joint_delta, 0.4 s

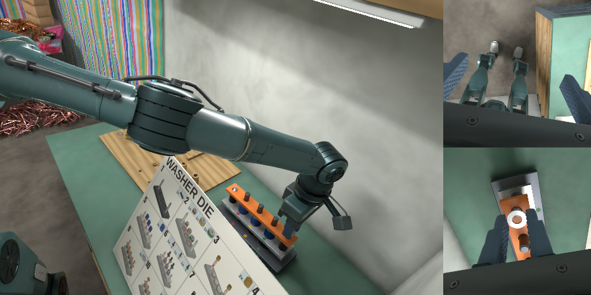R joints 93 129 -124 40 -65 68 -115, -158 -763 131, 1 0 -100, -38 93 0, 22. L joints 116 8 -92 75 114 -98 68, 457 -15 438, 0 0 -100, 0 -100 0, 110. Torso joints 486. Base. Camera -429 -430 637, 72 -33 -62, -33 -94 12

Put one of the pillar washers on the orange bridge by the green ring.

R519495484487497495496491 B500500500
